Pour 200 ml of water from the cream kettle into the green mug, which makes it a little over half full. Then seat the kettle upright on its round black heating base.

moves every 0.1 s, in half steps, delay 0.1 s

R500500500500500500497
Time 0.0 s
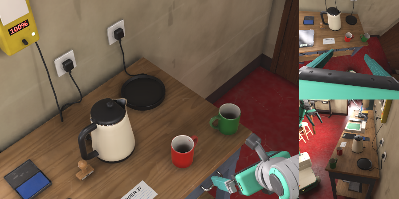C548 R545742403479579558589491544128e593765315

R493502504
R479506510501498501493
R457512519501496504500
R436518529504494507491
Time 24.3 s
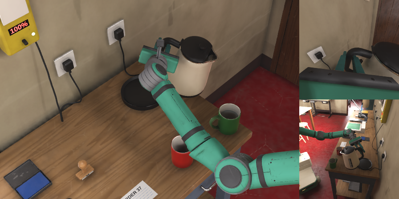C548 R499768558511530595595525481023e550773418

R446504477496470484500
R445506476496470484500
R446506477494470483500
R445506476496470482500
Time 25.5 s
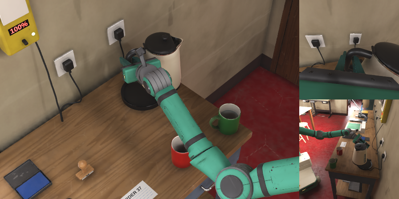C548 R463774543457540581589506545023e549775412

R451508476500470483500e490476521
R456512476500472483500e494484523
R469526483503480486500e501496521
R480534489503486489500e506504517
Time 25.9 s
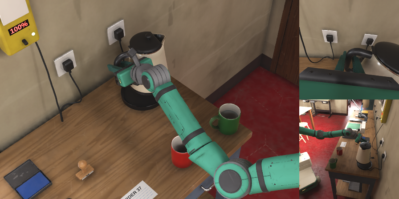C548 R451778538442546567576501565024e549772416

R493536493e506508511
R500524497e506506506
hold
R503498500
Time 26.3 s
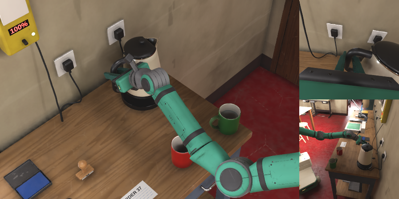C548 R449785536440548564573500569024e550774417

hold
R504494499506500492500
hold
R503494500506500492500
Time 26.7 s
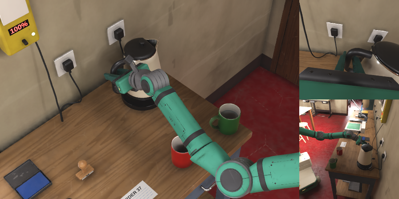C548 R449786536440548564573500568024e550775417

R501496499506500492500
R503496500506500492500
R503494500504500490500
R503494500
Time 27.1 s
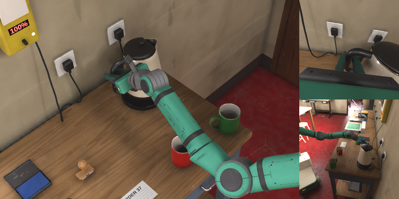C548 R449786536441548564573498568024e550774417

hold
hold
hold
hold
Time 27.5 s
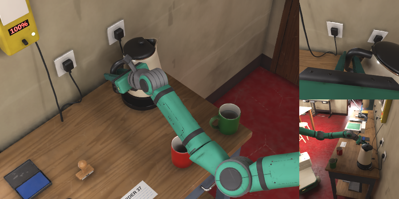C548 R449785536441549564573498568024e550774417

R504496501
hold
hold
hold
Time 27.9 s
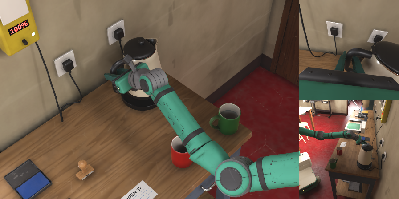C548 R449786537441549564573498568024e550774417

R503502500506498494500
R503512497506496497500
R503522497504494499500
R503524497503494500500
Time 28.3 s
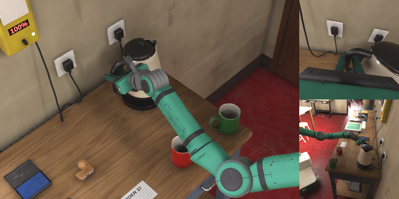C548 R449787537440548563572499569024e551775417

R503520500504494499500
R503514500
R503510500
R503508500
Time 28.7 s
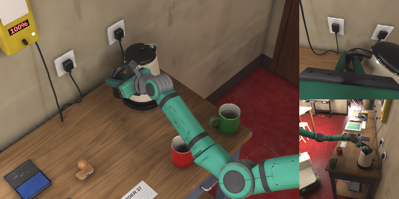C548 R449793536436547561569502572024e553779418

R503502500
hold
hold
hold
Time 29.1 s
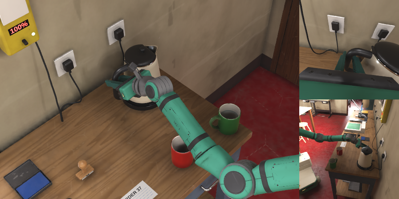C548 R449794536436547561569501572024e554780418

R501502501499500501528
hold
hold
hold
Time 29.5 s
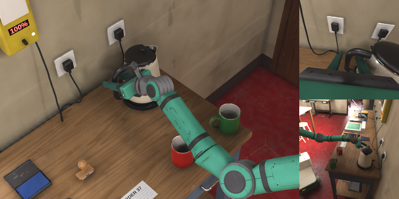C548 R449794537435546560569503572052e554780418

R506500494
R516490485
R529480472
R543470461
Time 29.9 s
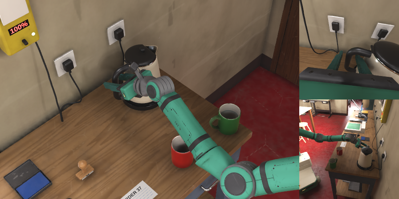C548 R452793534435546561569502572052e555782415

R553464451
R557460447
R558454445500500500513
R558448445e512518452
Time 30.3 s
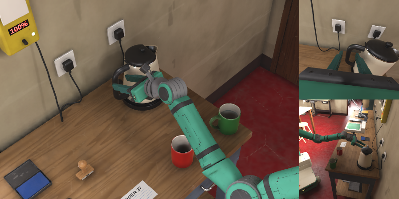C548 R461786525435546561569502572052e558788407

R554444447499500499527
R550446451
R540454464499502499507
R527468476
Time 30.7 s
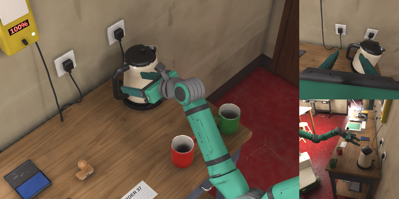C548 R473774514435546560569502572083e560791399

R514482486500500500500
hold
R501498501
hold
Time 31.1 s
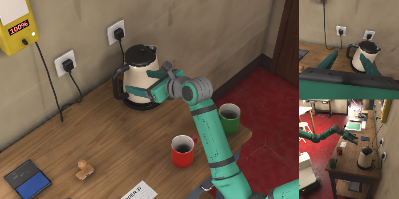C548 R477770510435546561569502572090e561791397

hold
hold
R500500500
R499500499
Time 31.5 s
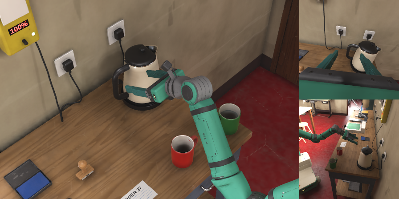C548 R477770511435546561569502572090e561791397

R497500500
hold
hold
hold
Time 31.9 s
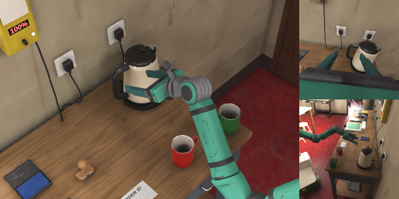C548 R476770510435547561569502572090e560791397

hold
hold
hold
hold
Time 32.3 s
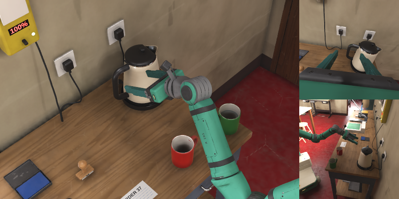C548 R476770510435546561569502572090e560791397

hold
hold
hold
hold
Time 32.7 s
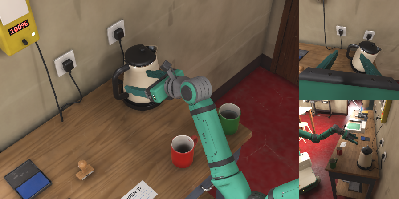C548 R476770510435546561569502572090e560791397

hold
hold
hold
hold
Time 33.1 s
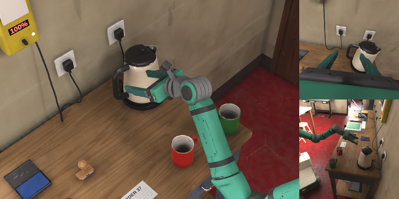C548 R476770510435546561569502572090e560791397

done
